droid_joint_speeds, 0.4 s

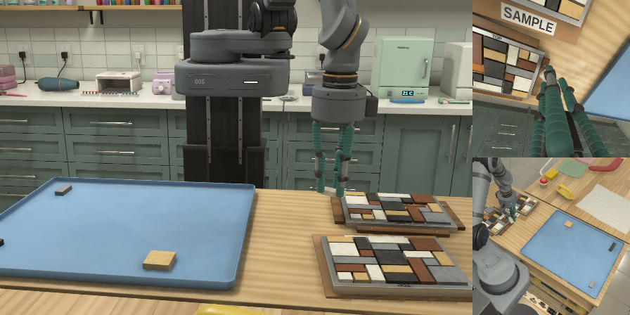R joints -77 53 45 107 -9 32 -47, 439 297 74, 1 -1 -100, 90 -45 1, 31. Torso joints 864. Base. Camera 1324 216 406, -95 -12 -30, -12 99 0

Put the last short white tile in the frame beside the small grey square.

[-0.06, -0.53, 0.16, -0.42, -0.11, 0.32, 0.00, 0.99, 0.000, 0.000, 0.000, 0.000]
